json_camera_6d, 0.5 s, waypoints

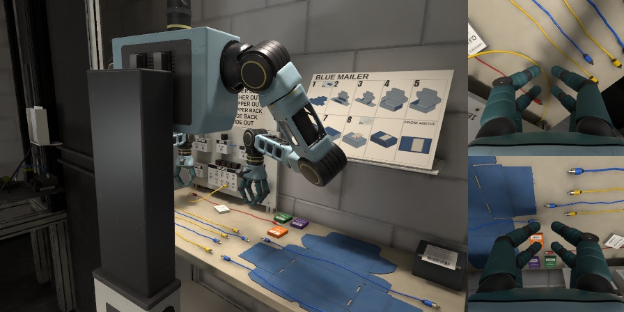R 69 156 1025, -2 98 21, -74 -16 66, 15, tips 19 -16 131, 19 15 131, -19 16 131, -19 -15 131. L -231 128 1363, -3 99 11, -100 -3 1, 15, tips 19 15 131, 19 -16 131, -19 -16 131, -19 15 131. Base. Camera 520, 2 -98 -21
{"right": {"position": [0.069, 0.156, 1.025], "rotation": [-0.677, 0.141, -0.723, -0.736, -0.163, 0.657], "gripper": 0.015, "thumb": [0.019, -0.016, 0.131], "index": [0.019, 0.015, 0.131], "middle": [-0.019, 0.016, 0.131], "ring": [-0.019, -0.015, 0.131]}, "left": {"position": [-0.231, 0.128, 1.363], "rotation": [-0.010, 0.114, -0.993, -1.000, -0.027, 0.007], "gripper": 0.015, "thumb": [0.019, 0.015, 0.131], "index": [0.019, -0.016, 0.131], "middle": [-0.019, -0.016, 0.131], "ring": [-0.019, 0.015, 0.131]}, "base": [0.000, 0.000, 0.000]}

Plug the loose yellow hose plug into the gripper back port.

{"right": {"position": [0.062, 0.154, 1.030], "rotation": [-0.676, 0.142, -0.723, -0.736, -0.155, 0.659], "gripper": 0.015, "thumb": [0.019, -0.015, 0.132], "index": [0.019, 0.015, 0.131], "middle": [-0.019, 0.017, 0.131], "ring": [-0.019, -0.016, 0.131]}, "left": {"position": [-0.238, 0.131, 1.369], "rotation": [-0.022, 0.114, -0.993, -0.999, -0.026, 0.020], "gripper": 0.015, "thumb": [0.019, 0.015, 0.131], "index": [0.019, -0.016, 0.131], "middle": [-0.019, -0.015, 0.131], "ring": [-0.019, 0.015, 0.131]}, "base": [0.026, 0.103, -0.099]}
